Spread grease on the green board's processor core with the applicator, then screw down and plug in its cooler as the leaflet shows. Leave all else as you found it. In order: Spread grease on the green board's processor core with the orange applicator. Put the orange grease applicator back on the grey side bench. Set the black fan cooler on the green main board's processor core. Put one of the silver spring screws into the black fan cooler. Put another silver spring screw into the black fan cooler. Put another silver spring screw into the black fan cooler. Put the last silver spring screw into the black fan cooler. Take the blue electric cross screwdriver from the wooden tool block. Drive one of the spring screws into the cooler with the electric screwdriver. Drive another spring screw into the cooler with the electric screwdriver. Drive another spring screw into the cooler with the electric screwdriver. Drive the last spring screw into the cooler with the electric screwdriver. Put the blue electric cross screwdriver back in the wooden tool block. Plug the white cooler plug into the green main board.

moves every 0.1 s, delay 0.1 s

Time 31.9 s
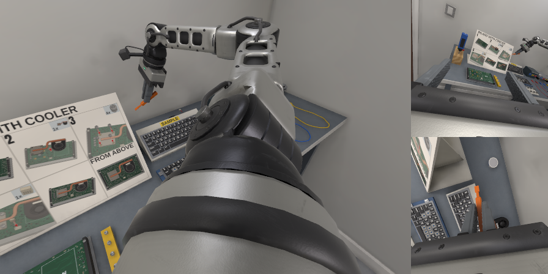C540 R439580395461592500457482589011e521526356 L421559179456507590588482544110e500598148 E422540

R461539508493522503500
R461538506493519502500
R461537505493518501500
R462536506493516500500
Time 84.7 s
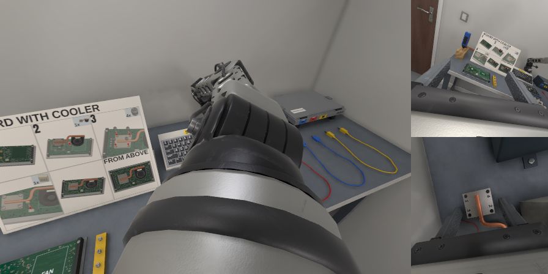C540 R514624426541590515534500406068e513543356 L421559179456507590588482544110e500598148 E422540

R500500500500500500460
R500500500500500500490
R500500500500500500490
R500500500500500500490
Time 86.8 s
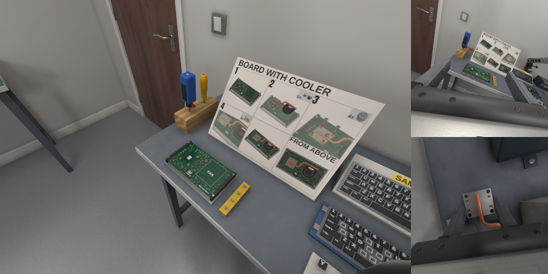C545 R685623293530590469428500431055e621541266 L421557279564507576576482438110e425596195 E488545

hold
hold
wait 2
R500498500
R500487500
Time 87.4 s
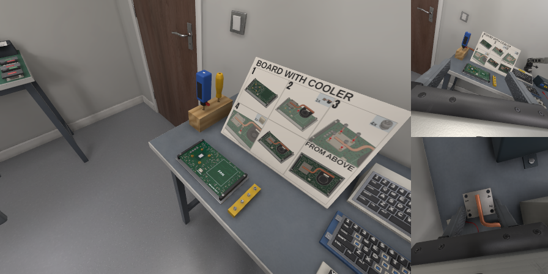C545 R687623288529590468426500433055e622541262 L423557282567507574574482435110e424596197 E490545

R500474500
R500460500
R498451501500499501500
R490449504499495502500
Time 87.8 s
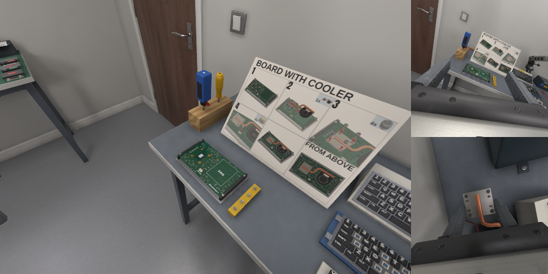C545 R687610288530590468426500433055e624529258 L423557282567507574574482435110e424596197 E490545

R480452508498490504500
R472455512498486505500e500468480
R468458513498484506500
R467461513498482506500
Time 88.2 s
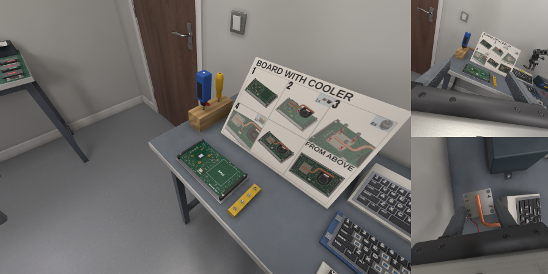C545 R677590292530591470438495422055e625515249 L423557282567507574574482435110e424596197 E490545

R467462513498482506500
R468464513498482506500
R469466512499482505500
R470469511500481505500
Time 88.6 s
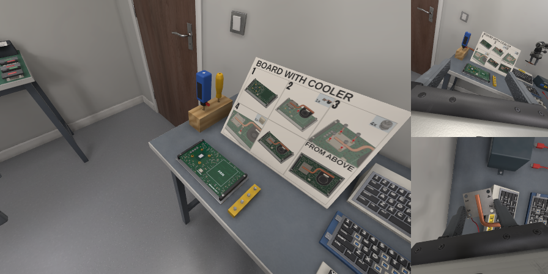C545 R664574297530592475461488408055e623506244 L423557282567507574574482435110e424596197 E490545

R470470510500481505500
R471472510500482505500
R471475509501482505500
R471477509501482504500
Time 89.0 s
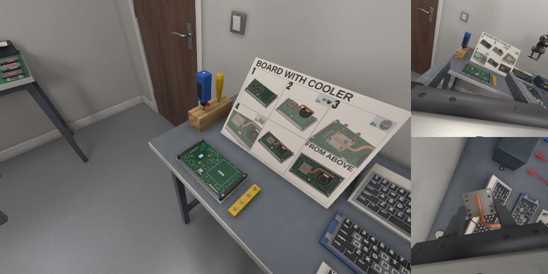C545 R651562301530594484489487402055e621502239 L423557282567507574574482435110e424596197 E490545

R471479508501482504500e499499491
R472481508502481503500
R473483508502481503500
R472485508502482503500
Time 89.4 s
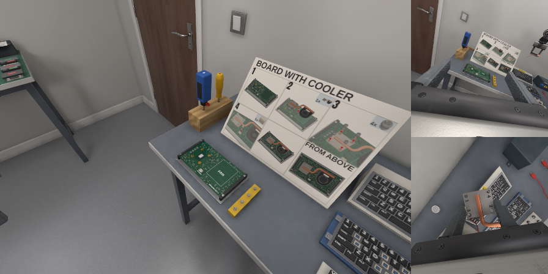C545 R639553304528596494517489402055e620501235 L423557282567507574574482435110e424596197 E490545

R471488508502482503500
R472490507502481503500
R472492507503481502500
R471494507503482502500
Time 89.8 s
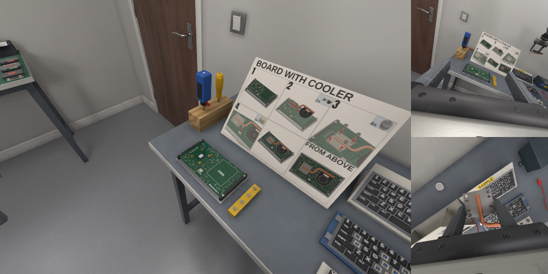C545 R627548308525597505543493410055e620501233 L423557282567507574574482435110e424596197 E490545

R470496507503482502500
R469498507502481502500
R469500508503481501500
R468503508503481501500
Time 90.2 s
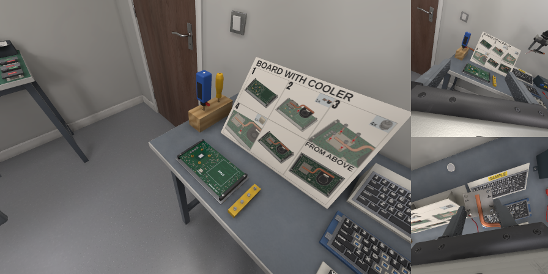C545 R614546311520597515566498425055e621503233 L423557282567507574574482435110e424596197 E490545

R467505508503481501500
R466506509502482501500
R465508509502482501500
R463511509503481501500
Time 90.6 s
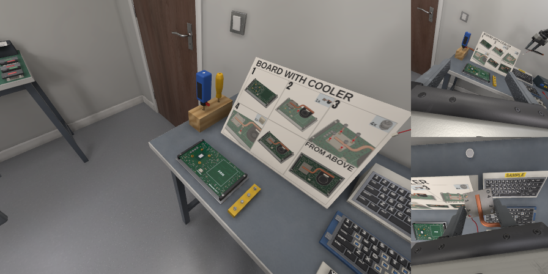C545 R600549314514596524584501446055e623506238 L423557282567507574574482435110e424596197 E490545

R462512509503481501500e505517519
R461513511503481501500
R460515512503481501500
R458518512502482500500
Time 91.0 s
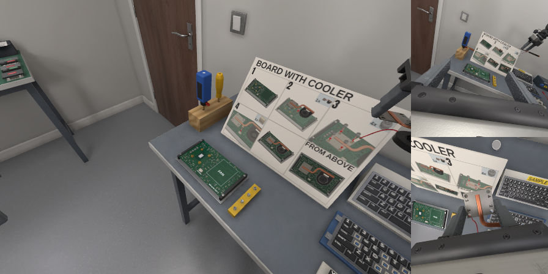C545 R583554319506595531596503472055e625514247 L423557282567507574574482435110e424596197 E490545

R457520512502482500500
R455521513503481500500
R453522514503481500500e483557549
R452524515502482500500
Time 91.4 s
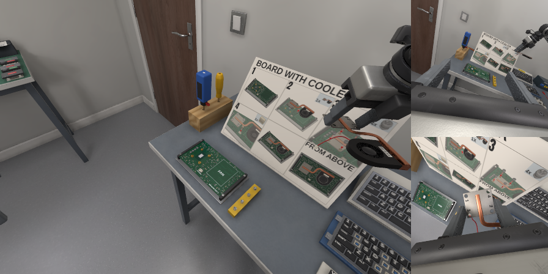C545 R565562324497594535600504499055e621537267 L423557282567507574574482435110e424596197 E490545

R451524515502482500500
R451525515503483500500
R452525516503484500500
R452525516502484500500
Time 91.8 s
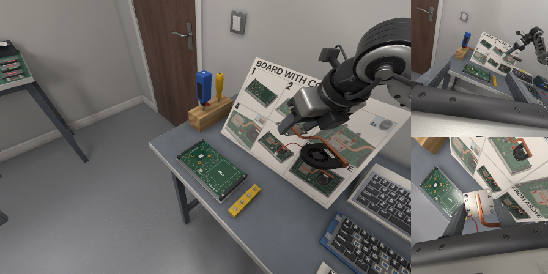C545 R544573330488592536597503525055e608553283 L423557282567507574574482435110e424596197 E490545

R453525516502484500500
R453525516502485501500
R453526516502486501500
R453526517502486500500
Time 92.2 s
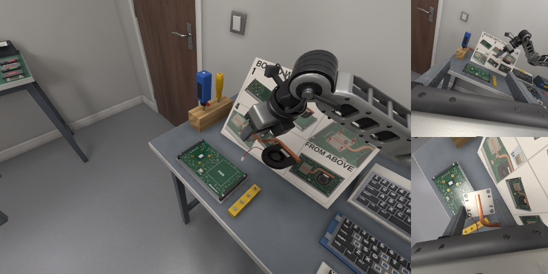C545 R524584337480591535589502546055e594563292 L423557282567507574574482435110e424596197 E490545

R453525517502487500500
R454525518502487501500
R457526517502488501500
R468531512501491501500
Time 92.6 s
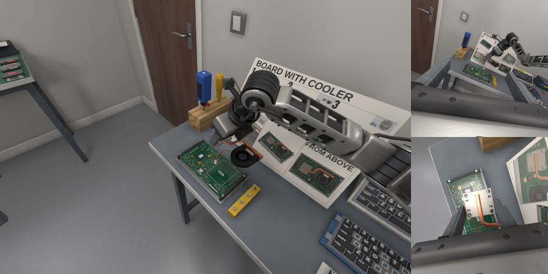C545 R504595345473590533578500563055e580568298 L423557282567507574574482435110e424596197 E490545

R481534507501495500500
R494534503
R500531501
R501525500
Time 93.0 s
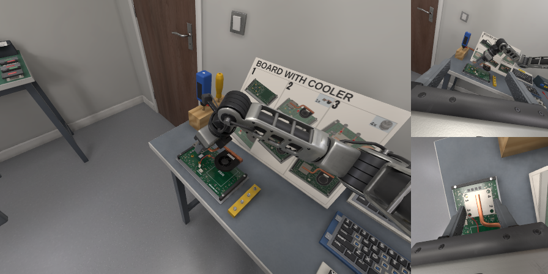C545 R497609347471590532573499568055e576573297 L423557282567507574574482435110e424596197 E490545

R501519500
R501510500
hold
hold
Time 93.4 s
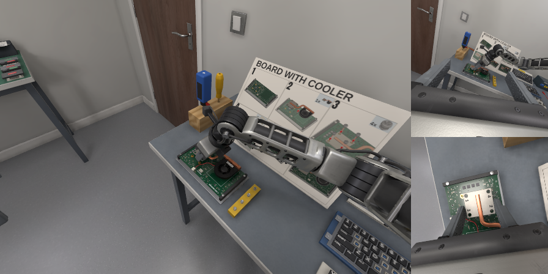C545 R497616347471590532574500568055e576574295 L423557282567507574574482435110e424596197 E490545

hold
hold
R500500500
R498500499500499500500
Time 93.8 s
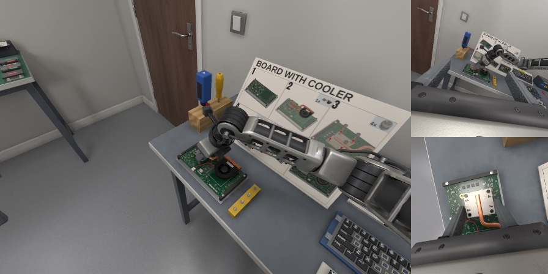C545 R497616347471590532574500568055e576574295 L423557282567507574574482435110e424596197 E490545

R496501498500498500500
R494502497
R494502497
R496502497
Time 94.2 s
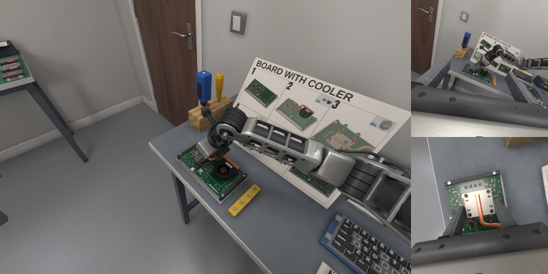C545 R495616346470590532572500569055e575575295 L423557282567507574574482435110e424596197 E490545

R498502498
R499502499
R499503500
R500503500
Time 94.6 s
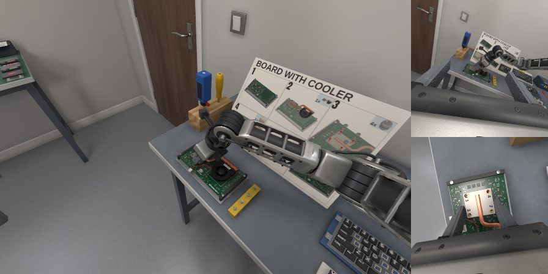C545 R494617346470590532572499569055e574575295 L423557282567507574574482435110e424596197 E490545

R500502500
R500502500
R500502500
hold
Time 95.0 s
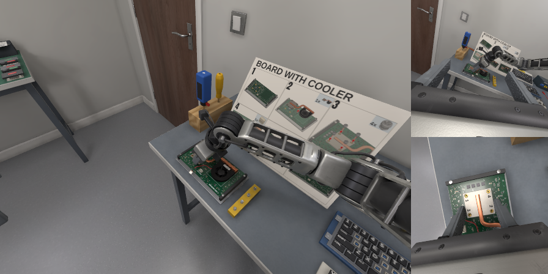C545 R494618346470590532572500569055e574575295 L423557282567507574574482435110e424596197 E490545

hold
R500500500
hold
hold
hold
R500500500500500500515
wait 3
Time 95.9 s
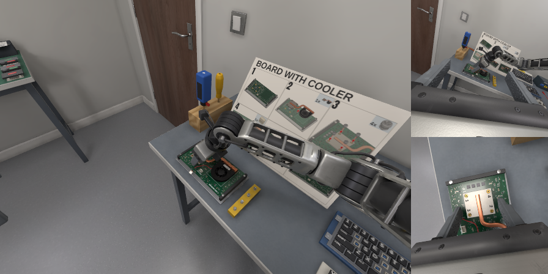C545 R494618346470590532572500569070e574575295 L423557282567507574574482435110e424596197 E490545

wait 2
R500490499
R501479498500500500460
R503467495499498501460
R507461490498495504460
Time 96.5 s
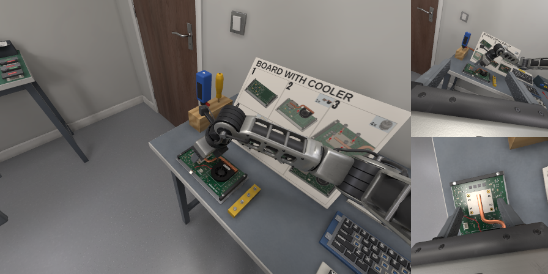C545 R495610345469590531572500570037e576573297 L423557282567507574574482435110e424596197 E490545

R514465479498490510480
R520474467498485515500
R522481461501486518500
R521484459505489519500
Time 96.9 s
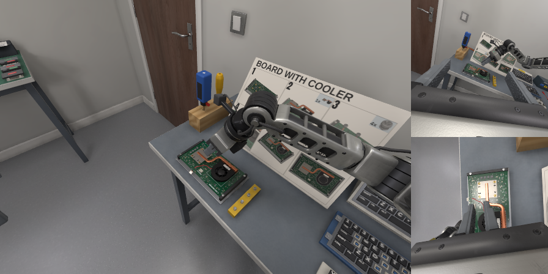C545 R502598333448582523557513581017e593569288 L423557282567507574574482435110e424596197 E490545

R519495458509493516500
R518508459511496512500
R517521462511498507500
R515529465510498503500
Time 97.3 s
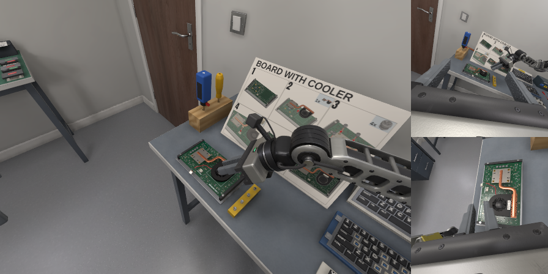C545 R510600316433568530549510587017e612563268 L423557282567507574574482435110e424596197 E490545

R513532468508498501500
R512531472507499499500
R509525479505499499500
R506518487503499499500
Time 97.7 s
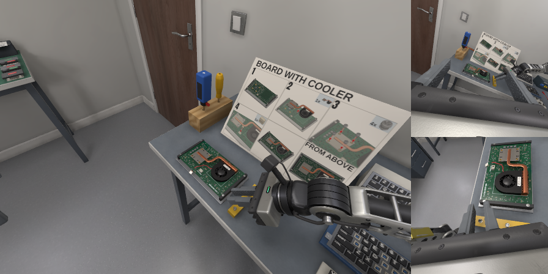C545 R515612304432564535547501588017e617561256 L423557282567507574574482435110e424596197 E490545

R503510495
hold
R500500500
hold
R500500500
R500504500
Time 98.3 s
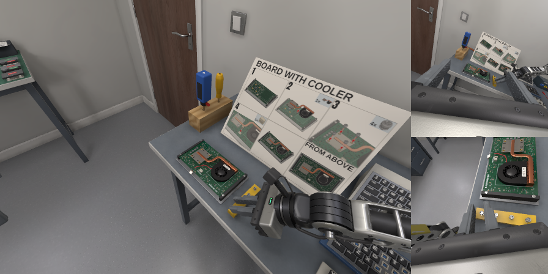C545 R516615302432564536547500588017e617562255 L423557282567507574574482435110e424596197 E490545

R500509500
R501510500
R501508500
hold
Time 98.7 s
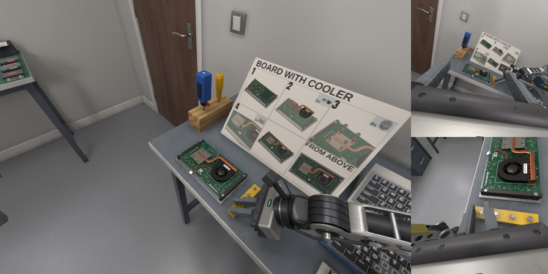C545 R516618303432564536547500588017e616563254 L423557282567507574574482435110e424596197 E490545

hold
hold
R500500500500500500483
hold
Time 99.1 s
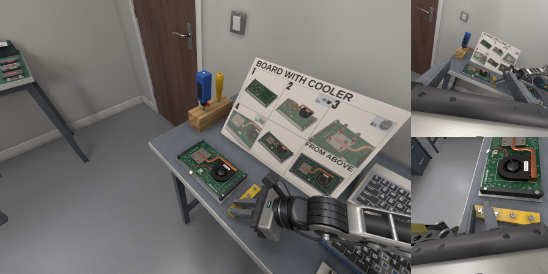C545 R516618302432564536547500588008e616563254 L423557282567507574574482435110e424596197 E490545

hold
hold
R500495500
R500485500
R497480507
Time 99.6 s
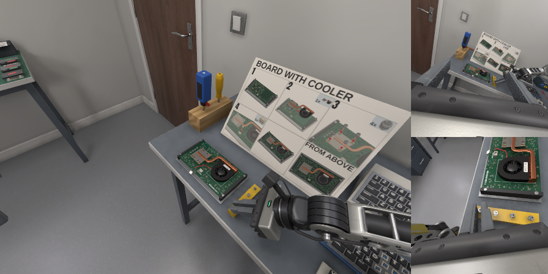C545 R516616302432564536547500588008e617562254 L423557282567507574574482435110e424596197 E490545

R491480520
R485485532
R482492540
R480497543e476520530
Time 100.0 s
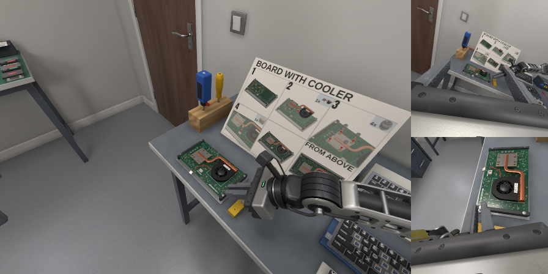C545 R511610314432564536547500589008e612567263 L423557282567507574574482435110e424596197 E490545

R480498544e474517531
R480499544e473515530
R480499543
R479500539
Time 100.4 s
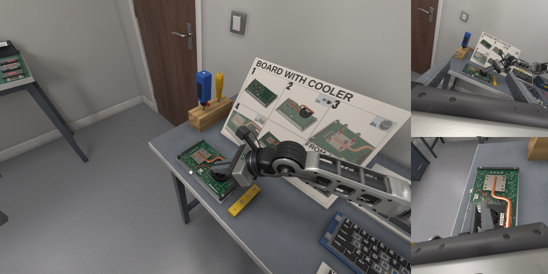C545 R502609333432564535546500589008e601573276 L423557282567507574574482435110e424596197 E490545

R477503533
R478506525
R482506516
R489504508
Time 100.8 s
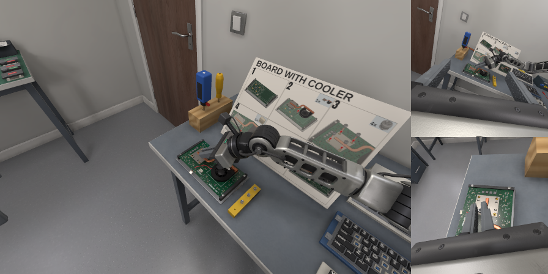C545 R493611344432564535546500589008e589577284 L423557282567507574574482435110e424596197 E490545

R496502503
hold
hold
hold
R492500503
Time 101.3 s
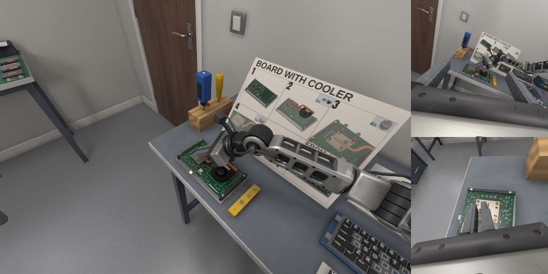C545 R492611345432564536547500588008e588578284 L423557282567507574574482435110e424596197 E490545

R485501506
R482503507
R485504505
R491505503
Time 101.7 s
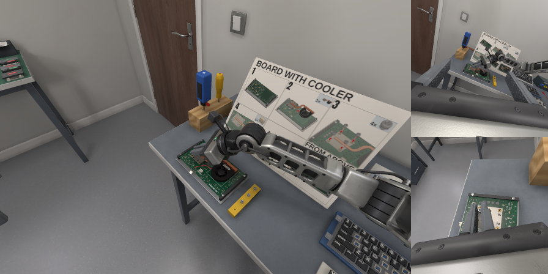C545 R486612347432564536547500589008e582580287 L423557282567507574574482435110e424596197 E490545

R497505501
R500505501
R500505500
R500504500
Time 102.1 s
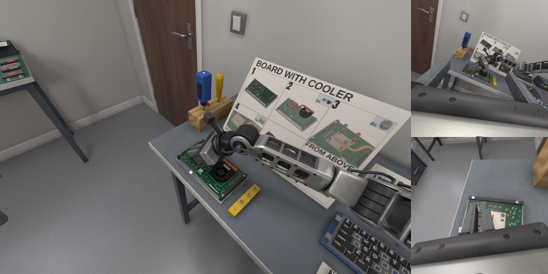C545 R484614348432564536547500588008e581580287 L423557282567507574574482435110e424596197 E490545

R500503500
hold
hold
R500501500500500500510
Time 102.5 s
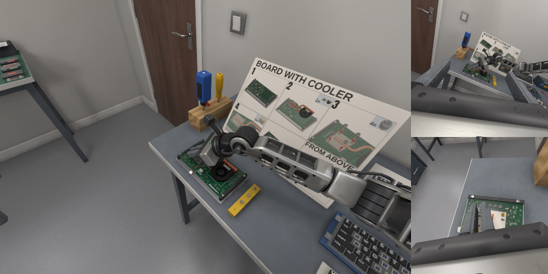C545 R484615348432564536547500588008e581581287 L423557282567507574574482435110e424596197 E490545

R500501500500500500509
R500499500
R501489499
R504479495
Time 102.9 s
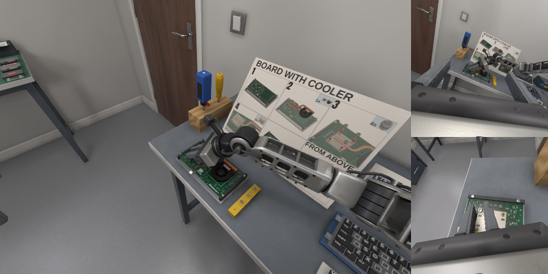C545 R485614348432564536547500589017e581580287 L423557282567507574574482435110e424596197 E490545

R516484483
R529496469
R537504461
R537504460
